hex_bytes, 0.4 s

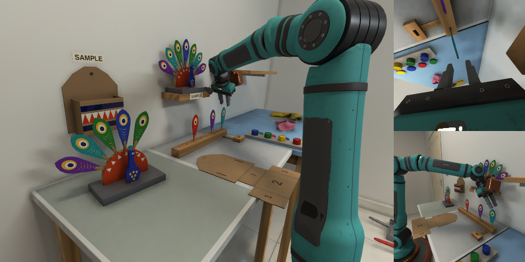R 154 167 1073, 24 83 50, -81 -12 58, 30. Camera 1150, 1 29 96, 100 -4 0

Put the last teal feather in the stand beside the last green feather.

8F77FF976800800800BB3
